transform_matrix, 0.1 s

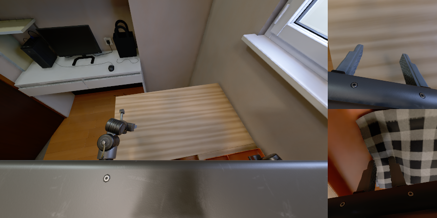R 177 -566 19, -1 0 -100, -99 -16 1, 24. L 419 234 146, 42 -3 -91, -17 -98 -5, 70. Base. Head 0 58. Camera 119 1 845, 53 0 -85, 0 -100 0
right matrix: 0.158 -0.987 -0.008 0.177 -0.987 -0.158 0.002 -0.566 -0.003 0.008 -1.000 0.019; gripper: 0.024
left matrix: 0.892 -0.175 0.418 0.419 -0.179 -0.983 -0.030 0.234 0.416 -0.048 -0.908 0.146; gripper: 0.070
base: 0.000 0.000 0.000
head: 0.000 1.014

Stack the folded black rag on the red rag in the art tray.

right matrix: 0.158 -0.987 -0.017 0.178 -0.987 -0.158 0.002 -0.565 -0.004 0.016 -1.000 0.016; gripper: 0.029
left matrix: 0.892 -0.175 0.418 0.419 -0.179 -0.983 -0.029 0.233 0.416 -0.049 -0.908 0.146
